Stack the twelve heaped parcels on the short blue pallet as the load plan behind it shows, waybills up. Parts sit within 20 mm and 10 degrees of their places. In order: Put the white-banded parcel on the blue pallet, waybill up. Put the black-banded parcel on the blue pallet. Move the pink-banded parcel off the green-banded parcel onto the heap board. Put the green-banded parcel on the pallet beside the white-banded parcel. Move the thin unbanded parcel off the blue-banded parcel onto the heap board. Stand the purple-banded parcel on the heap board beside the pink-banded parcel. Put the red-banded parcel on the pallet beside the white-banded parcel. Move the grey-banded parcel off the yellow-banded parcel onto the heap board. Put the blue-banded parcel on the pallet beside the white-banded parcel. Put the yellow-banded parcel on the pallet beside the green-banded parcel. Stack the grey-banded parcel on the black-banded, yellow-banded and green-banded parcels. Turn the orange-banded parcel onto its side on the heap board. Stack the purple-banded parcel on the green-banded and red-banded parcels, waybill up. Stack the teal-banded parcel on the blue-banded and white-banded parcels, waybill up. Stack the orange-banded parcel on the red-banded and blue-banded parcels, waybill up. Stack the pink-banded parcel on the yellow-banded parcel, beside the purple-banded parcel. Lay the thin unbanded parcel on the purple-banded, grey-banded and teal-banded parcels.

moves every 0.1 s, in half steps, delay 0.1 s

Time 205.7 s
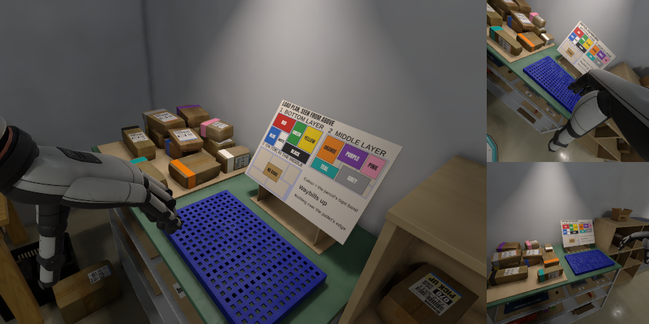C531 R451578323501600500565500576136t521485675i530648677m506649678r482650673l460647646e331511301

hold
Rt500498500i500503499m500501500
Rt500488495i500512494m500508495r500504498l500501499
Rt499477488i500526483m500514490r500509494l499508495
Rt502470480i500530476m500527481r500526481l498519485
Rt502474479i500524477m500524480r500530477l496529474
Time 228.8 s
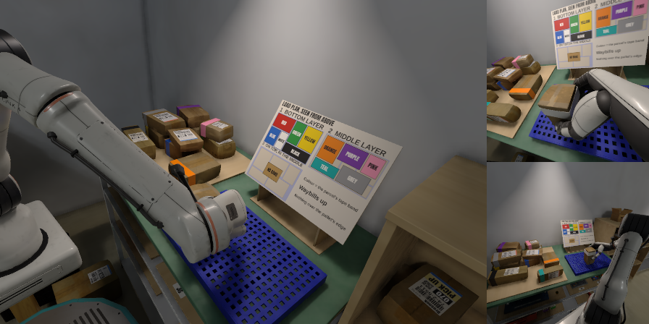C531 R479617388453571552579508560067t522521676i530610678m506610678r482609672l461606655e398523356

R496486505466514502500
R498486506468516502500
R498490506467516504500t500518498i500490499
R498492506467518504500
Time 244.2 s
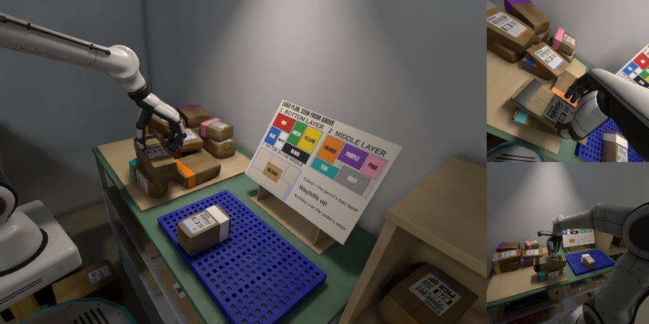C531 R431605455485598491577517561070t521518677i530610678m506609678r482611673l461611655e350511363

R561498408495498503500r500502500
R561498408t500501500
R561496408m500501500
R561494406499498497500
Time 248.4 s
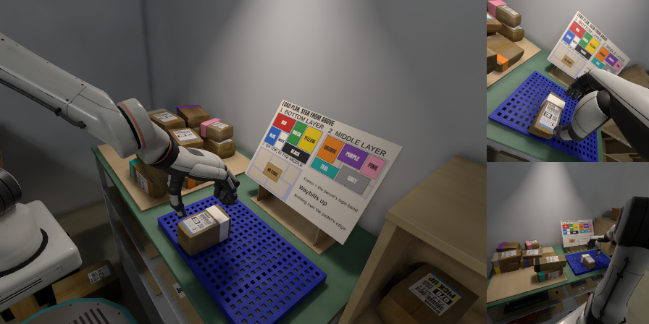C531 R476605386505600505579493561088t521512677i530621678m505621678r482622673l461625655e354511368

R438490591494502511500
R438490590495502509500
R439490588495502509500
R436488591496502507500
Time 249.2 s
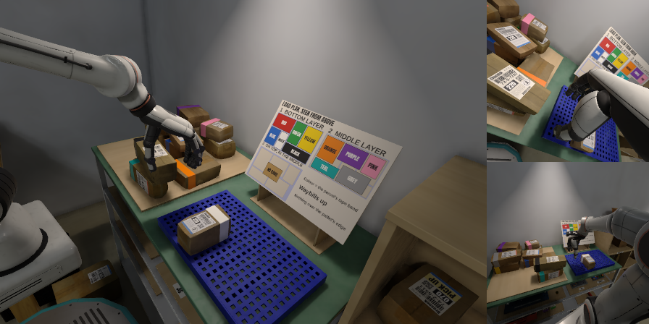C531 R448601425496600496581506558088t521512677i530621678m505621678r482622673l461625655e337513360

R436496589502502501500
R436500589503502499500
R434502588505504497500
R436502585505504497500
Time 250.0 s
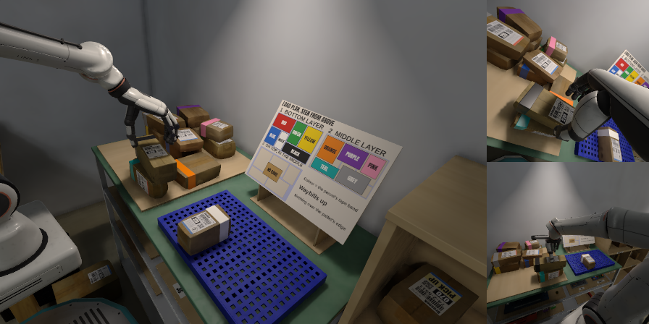C531 R423601459501600498583500555088t521512677i530621678m505621678r482622673l461625655e345513352

R501500498
hold
hold
hold
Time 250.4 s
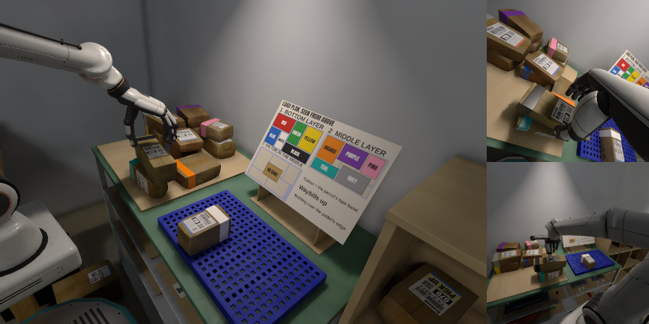C531 R423602459500600499583500555088t521512677i530621678m505621678r482622673l461625655e345513352

hold
hold
R503500497
R504500495
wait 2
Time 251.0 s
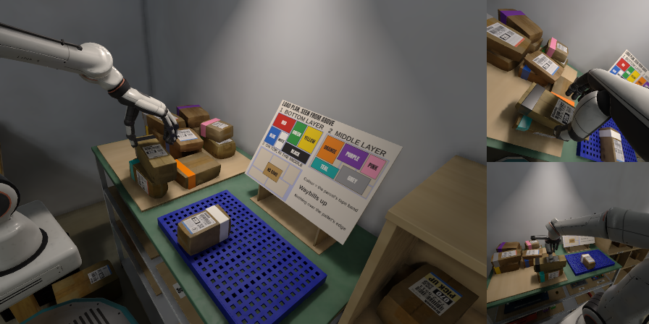C531 R424602459500600499583500555088t521512677i530621678m505621678r482622673l461625655e345513352

hold
R501516503
R505532506500498500500
R503546505
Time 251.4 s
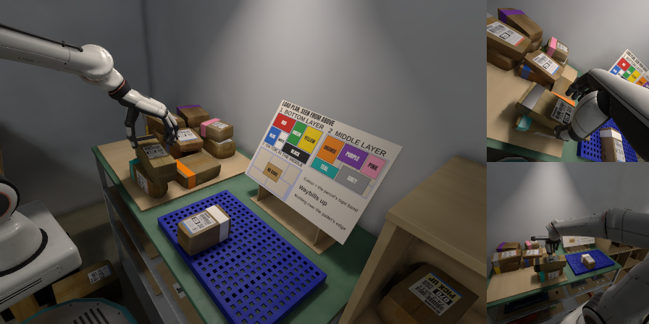C531 R424604459500600499583501555088t521512677i530621678m505621678r482622673l461625655e345513353

R502546501
R499538497
R501524498
R500510500
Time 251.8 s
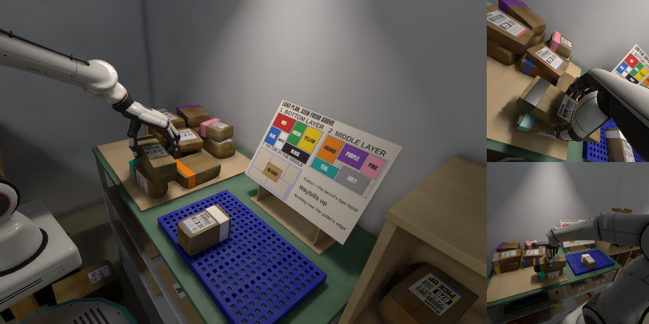C531 R424613460500600499583501556088t521512677i530621678m505621678r482623673l461625655e347512356

hold
hold
Rt500503500i500497500m500497500r500497500l500497500
R501500498t500509500i500492500m500492500r500492500l500492500
Rt500512500i500488500m500488500r500488500l500489500
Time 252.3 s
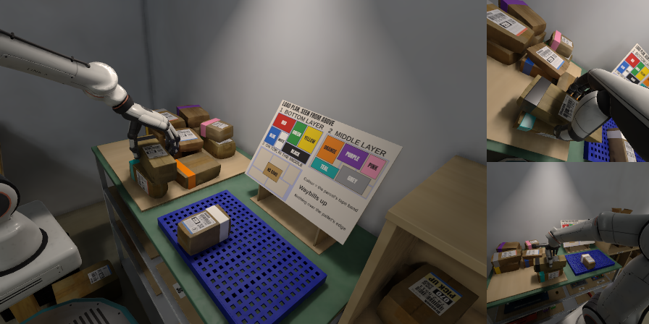C531 R424614460500600499583500556085t521513677i530620678m506620678r482621673l461623655e348512357

Rt500511500i500489500m500488500r500488500l500490500
Rt500502500i500499500m500501500r500496500l500497500
Rt501511499i500498500m500501500
Rt501520498i500495499m500500499r500498499
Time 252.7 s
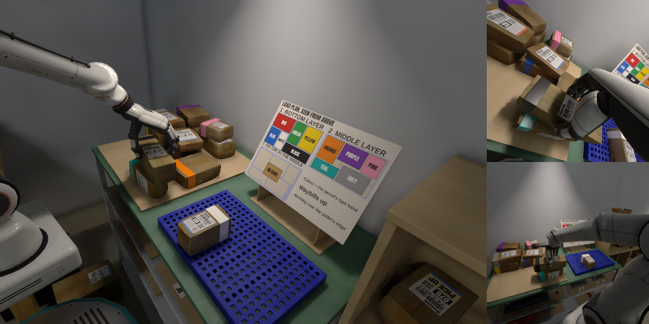C531 R424614460500600499583500556074t521518677i530612678m505613678r482612673l461613655e348512357

Rt501520497i499492499m500497499
R500496500t500521497i499488499m500493499r500497499l500499500
R500482500m500492499l500496500
R500468500i500487499
R501460498r501497500l500500499
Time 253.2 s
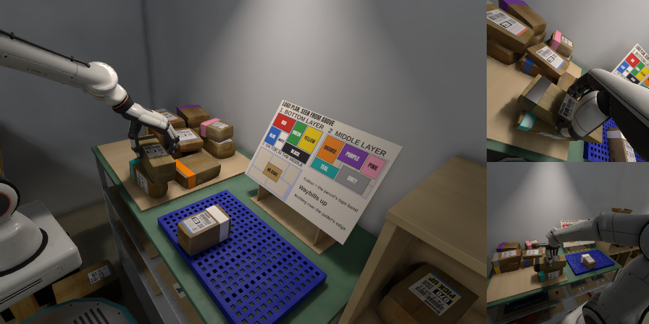C531 R424613460500600499583501556070t522521677i529613678m505613678r482613673l461612655e347512356

R501462498m501494499l500500499
R503474499
Rl500497501
R500498500
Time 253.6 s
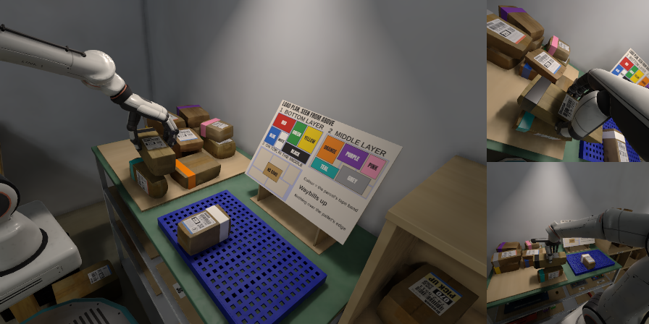C531 R424606460500600500583500556070t522521677i530612678m506613678r482613673l461612654e346512354

hold
Rt499521497l500499500
hold
R509496486
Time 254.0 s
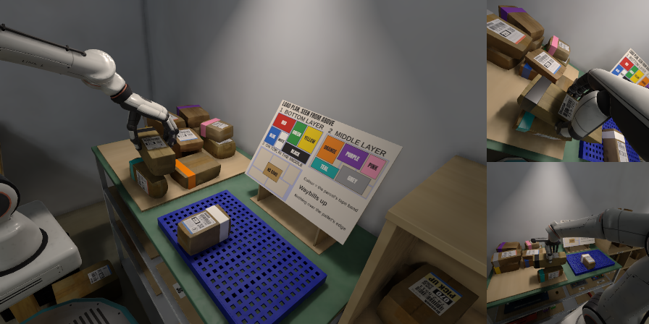C531 R424606460500600499583500556070t522521677i530612678m506613678r482613673l461611655e346512354

R524494464
R540492441
R551490424500498500500
R561490414t498520497l501499500
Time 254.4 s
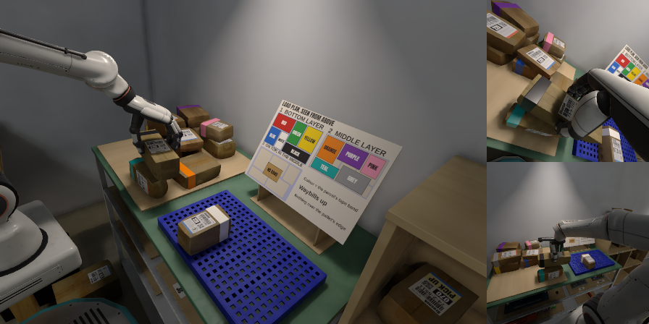C531 R430605451500600500583501556070t522521677i530612678m506613678r482613673l461611655e343513353

R564488411499498497500
R561490412
R562490409498498499500
R562490410498498499500
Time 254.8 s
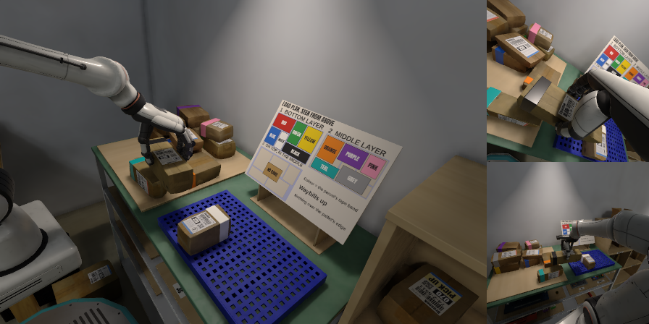C531 R444603432500600500582500558070t522521677i530612678m506613678r482613673l461612655e335514355

R562492410
R562492410497498497500
R562496410
R562498410498498499500
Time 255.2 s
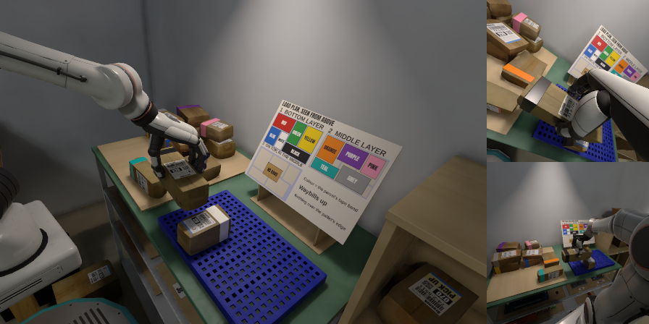C531 R457602413501600500581500559070t522521677i530612678m506613678r482613673l461612655e336513363

R562500410498498499500
R564500411496498499500
R561500412496498499500
R561498412
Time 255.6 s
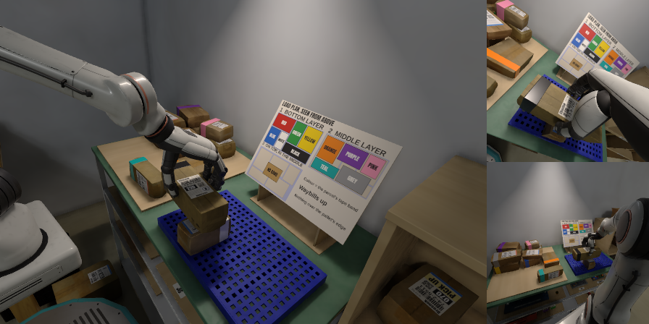C531 R471602393500600499580500560070t522520677i530612678m506613678r482613673l461612655e346511368

R561498412499498497500
R561498412
R562500410
R561498412496498499500
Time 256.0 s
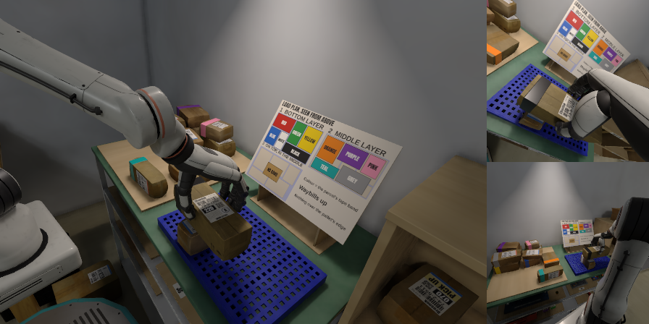C531 R485602374501600499579500561070t522520677i530612678m506613678r482613673l461612655e361511367

R561498414
R554504421
R541512437499500497500
R525512462499498497500
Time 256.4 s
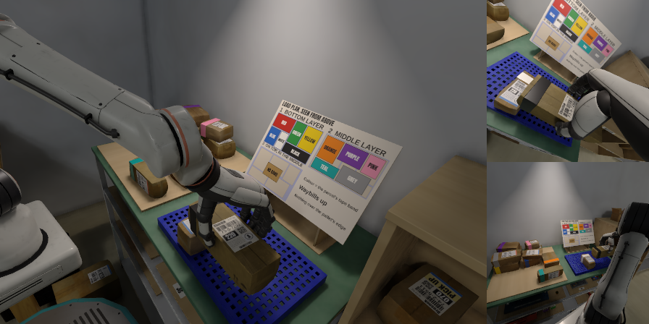C531 R498603355501600498578501562070t522520677i530612678m506613678r482613673l461612655e377514362

R509504486
R501498498
hold
hold
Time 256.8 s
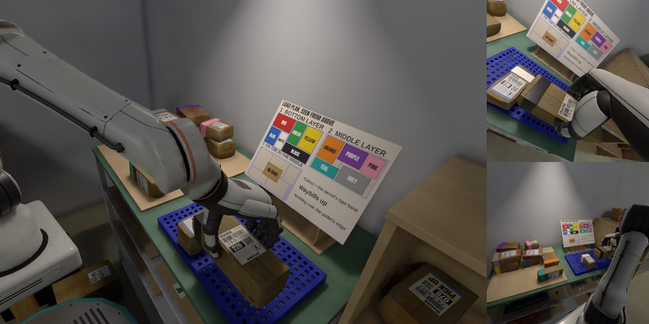C531 R500605352502600498578500563070t522520677i530612678m506613678r482613673l461612655e382515360

hold
hold
R497496503
R494496505
hold
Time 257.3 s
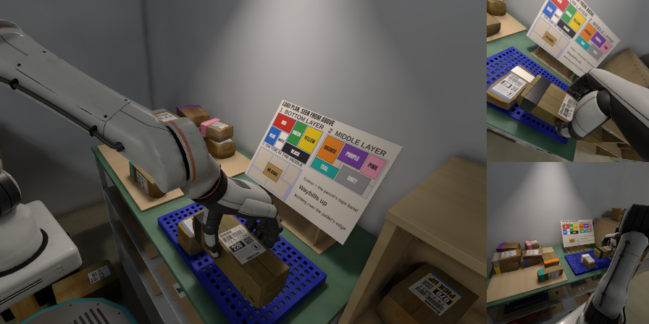C531 R500605352502600498578500563070t522520677i530612678m506613678r482613673l461612655e381515360

hold
hold
R501516498501498503500
R502538494505498504500
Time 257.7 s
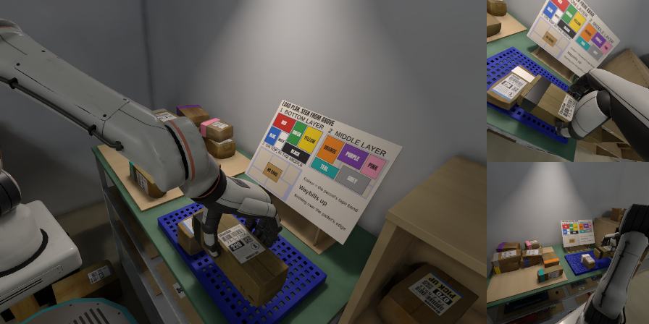C531 R500605352502600498577500563070t522520677i530612678m506613678r482613673l461612655e381515360

R499564496
R496576501
R494576506t498521497i500489498l500499500
R494562506
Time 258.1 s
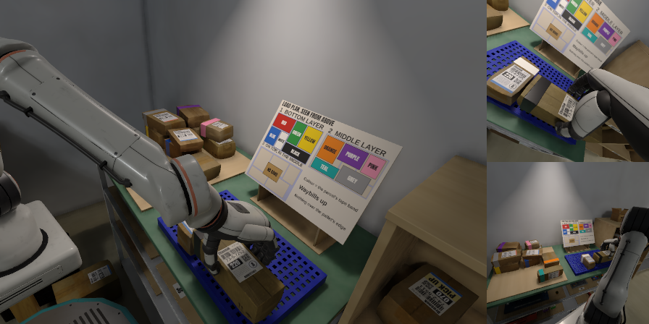C531 R500620352500600500577500564070t522520677i530612678m506613678r482613673l461612655e386517358

R494544505
R495528503t498516498i500492499m500496499r500498500l500499500
R497512501t500505500i500497500m500499500r500499500
Rt500499500i500501500m500501500r500501500l500501500
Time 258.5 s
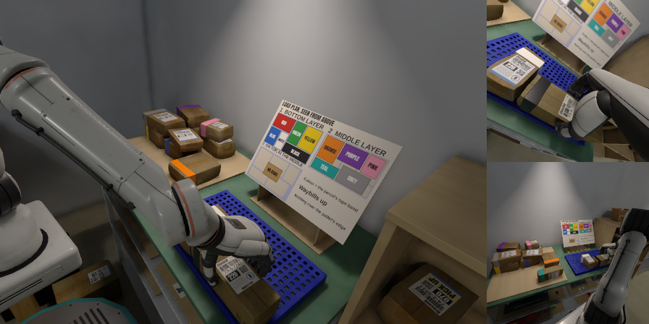C531 R499629352500600500577500564071t521520677i530612678m506613678r482613673l461612655e389518357

Rt500499500i500501500m500501500
Rt500499500i500502500m500502500r500502500l500502500
Rt500499500i500502500m500502500r500503500l500503500
Rt500495500i500506500m500505500r500506500l500508500
Rt500492500i500507500m500507500r500507500l501508501
Rt500494500
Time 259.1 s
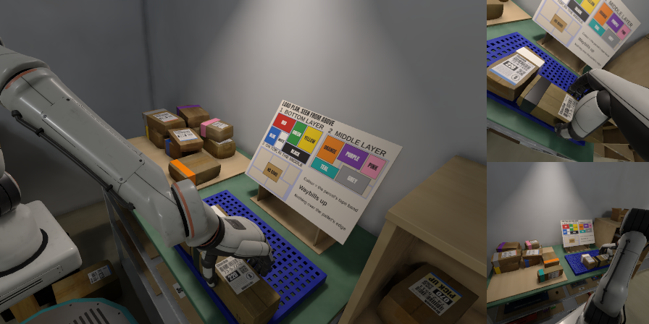C531 R499629352500600500577500564078t521516677i530616678m506616678r482617673l461617655e389518357

Rt500498500l500503500
Rl499503499
hold
hold
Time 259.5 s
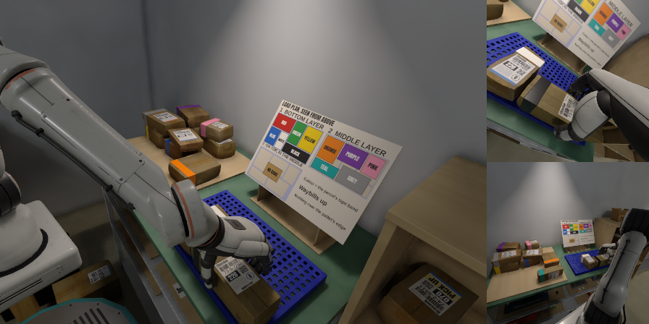C531 R499629352500600500577500564089t521511677i530621678m506622678r482622673l462624655e389518357

R497472501
R499444504
R496432518500498500500
R492442539
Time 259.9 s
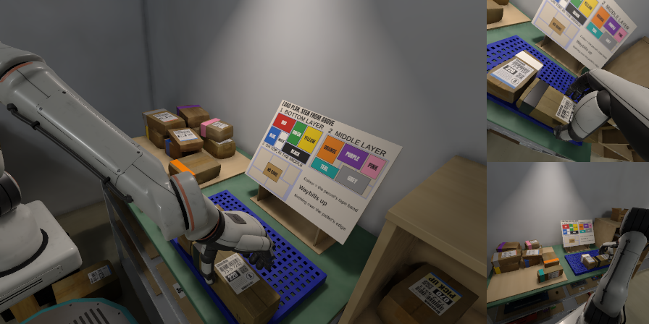C531 R499623353500600500577500564089t521511677i530621678m506622678r482622673l461626655e387517358

R488462570500496500500
R485480594t500497500i500503500m500503500r500503500l500501500
R483490606500496500500t500492500i500509500m500508500r500509500l501504499
R483490608500494500500t500488500i500512500m500512500r500512500l501507498
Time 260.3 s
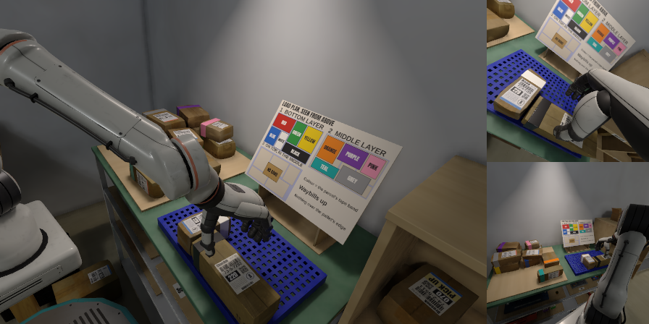C531 R497615366500600500576500565090t521511677i530622678m506623678r482623673l461626655e381515362

R483490606500494500500l500506498
R481492605l499506498
R483492601502496501500
R482492603502494501500r500501500
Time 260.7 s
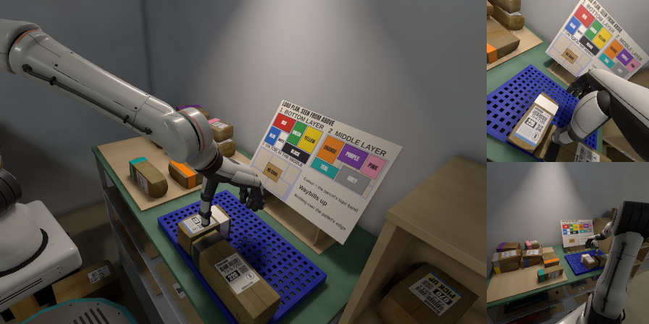C531 R494613389500600499573501568113t521499677i530634678m505634678r482634673l461634652e376513367

R483490606503494499500
R484490604503496499500
R483492606501496498500
R484492604503496499500
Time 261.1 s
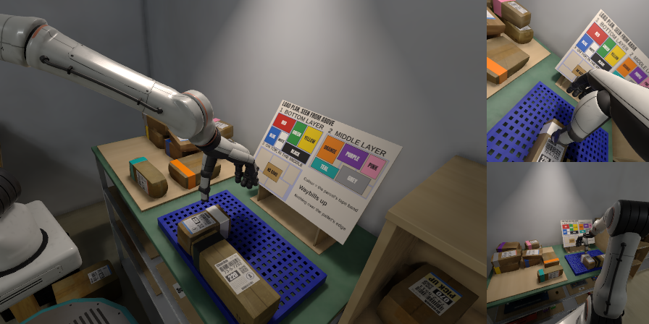C531 R490611412500600499571501571114t521499677i530634678m505634678r482635673l461636651e374513371

R484492604502494501500
R484490604502494501500
R484490604503496499500
R483492601503496499500
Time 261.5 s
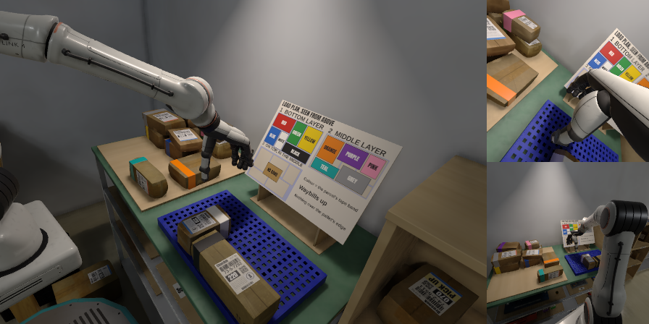C531 R487610436499600499568501573114t521499677i530634678m505634678r482635673l461636651e376513376

R483492601503496499500
R484490604503494499500
R485490602
R484492604502496501500
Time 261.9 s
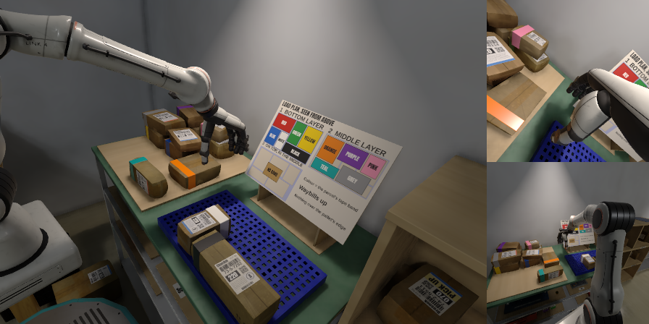C531 R484608458500600499566501575114t521499677i530634678m505634678r482635673l461636651e379515382

R484492604503496499500
R484490604503494499500
R483490601
R485492602503496499500
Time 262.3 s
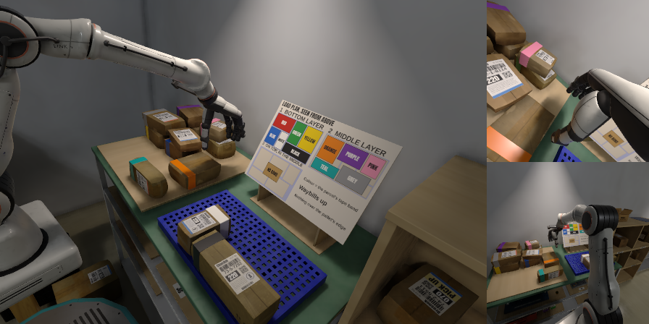C531 R480607481500600499563501578114t521499677i530634678m505634678r482635673l461636651e384519391

R485492602503494499500
R485490602
R484492604503496499500
R485496602503496499500
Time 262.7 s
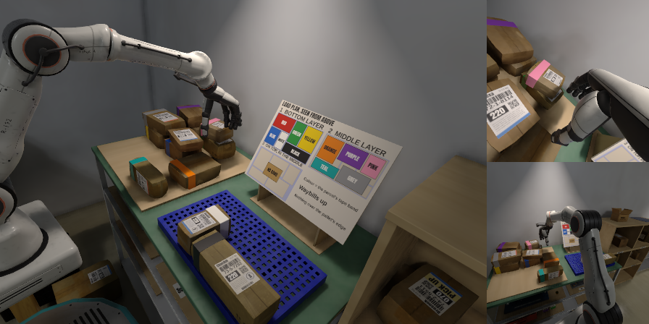C531 R477605504500600498560501580114t521499677i530634678m505634678r482635673l461636651e389525403

R485498602503494499500
R485500600
R487504586504496499500
R491506562
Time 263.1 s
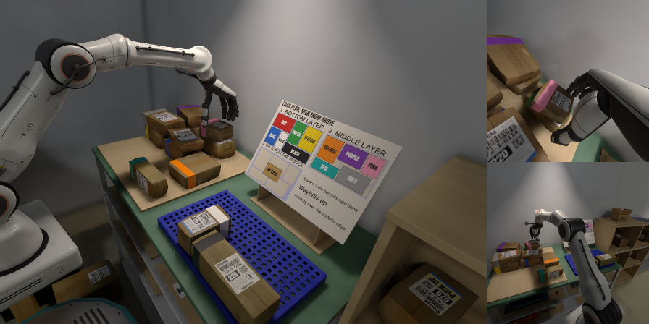C531 R473605527500600498558501582114t521499677i530634678m506634678r482635673l461636651e394536417

R496502532
R499498508
hold
hold
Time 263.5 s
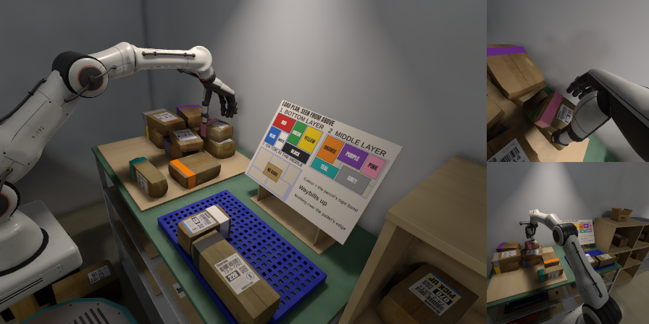C531 R472606536500600499557500582114t521499677i530634678m506634678r482635673l461636651e396542423

R501500496500500500500
hold
hold
hold
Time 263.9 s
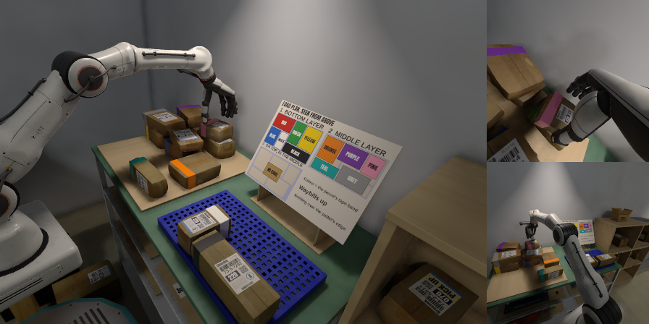C531 R472606536500600500557500582114t521499677i530634678m506634678r482635673l461636651e396542423

hold
R501496496
R502496494
hold
R499498496
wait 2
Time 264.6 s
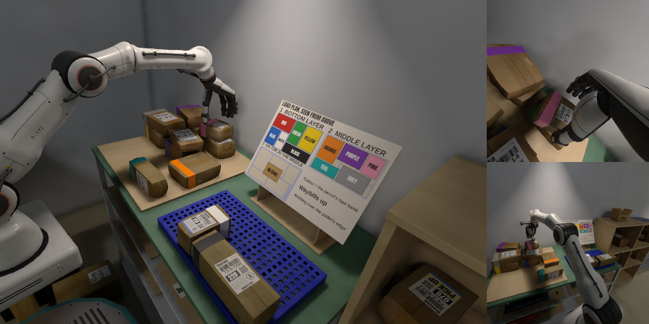C531 R472606536500600500557500582114t521499677i530634678m506634678r482635673l461636651e396542422

R500514500500504500500
R501532503500506500500
R500546500
R501546498500502500500
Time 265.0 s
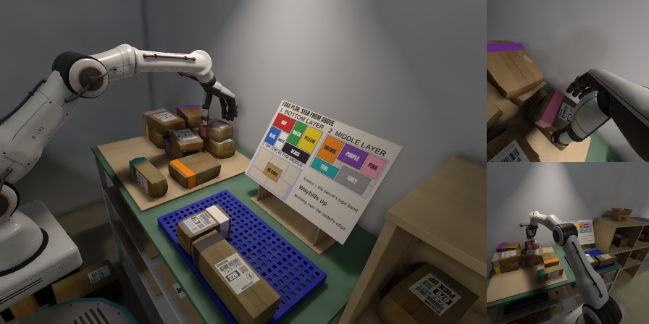C531 R473611536500600499559500581114t521499677i530634678m506634678r482635673l461636651e396542423

R499538496
R499524497
R499510497
hold
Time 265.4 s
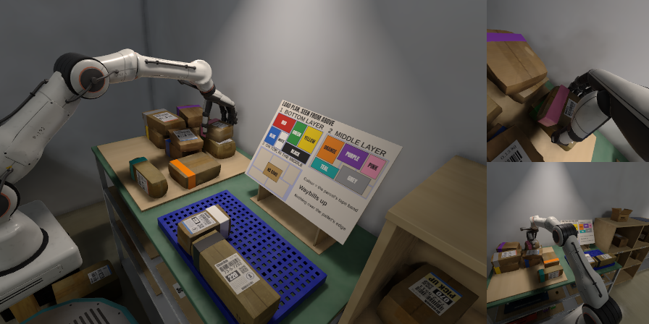C531 R472618536500600499559501580114t521499677i530634678m506634678r482635673l461636651e396543424

hold
Rt500502500i500497500m500497500r500498500l500498501
Rt500508500i500491500m500492500r500492500l500493503
Rt500512500i500488500m500488500r500489500l500490503
Rt500511500i500489500m500488500r500489500l500489502
Rt500500501i499500500m500501500r500495500l500497501
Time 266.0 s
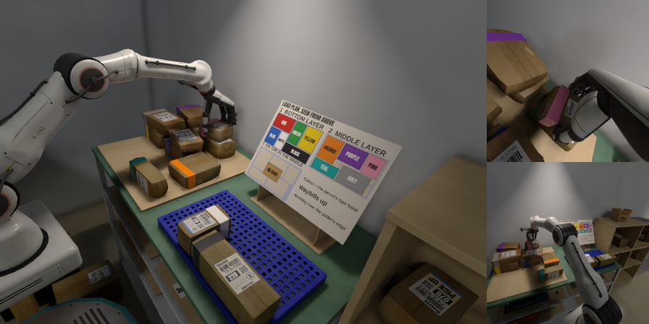C531 R473618536500600499559501580100t521505677i530626678m506627678r482628673l461629654e396543424

Rt500508501i499498501m500502500r500500499
Rt501518501i500495501m500501500r500499500
Rt501520499i500491500m500497499r500497500
R501496498t501518500i500490500m500496500
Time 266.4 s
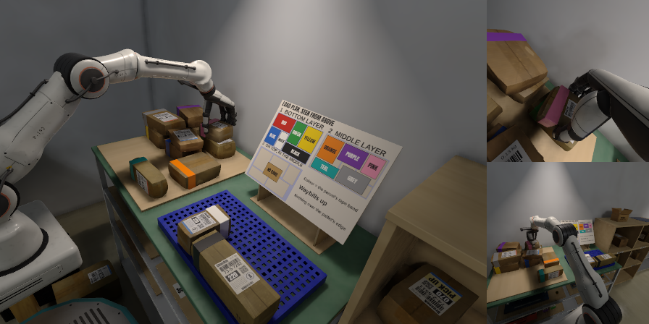C531 R472618536500600499559501580098t521507677i529626679m505627678r482625672l461626655e396543424

R501484498t500517499i500488499m500494499l500498500
R499468497i500488500
R499458497t499518500
R499458497r500496500
